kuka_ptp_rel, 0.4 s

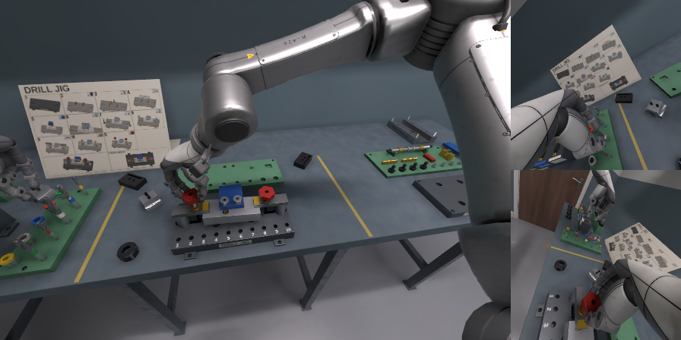R joints 113 45 -91 114 -90 41 -141, 452 86 137, 0 0 -100, 50 86 0, 28, tips 15 26 134, 26 71 135, 6 69 135, -11 47 60. L joints 103 110 -85 127 -95 72 -125, 461 380 192, 0 0 -100, -97 -23 0, 6, tips 16 -34 134, 17 -67 135, 7 -47 80, -11 -43 71. Torso joints 619. Base. Head -9 41. Camera 137 -11 466, 74 -12 -66, -16 -99 0

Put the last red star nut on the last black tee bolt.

R: PTP_REL {A1 -0.61, A2 -0.55, A3 -0.44, A4 0.17, A5 -1.63, A6 -0.44, A7 1.12}
R: GRIP(13.2)
